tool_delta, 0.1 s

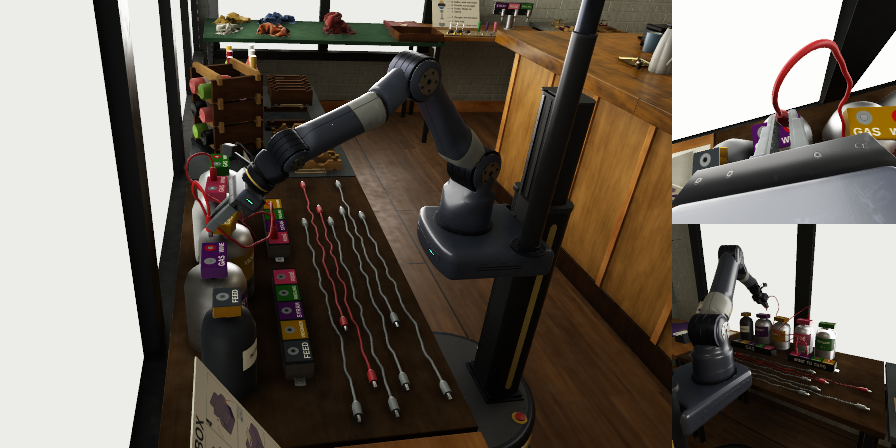R -224 598 1040, -69 71 -12, -18 -1 98, 16. Base. Camera 891, 3 49 87, 100 -6 0

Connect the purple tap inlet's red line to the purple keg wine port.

R488500514500500500484 B500500500
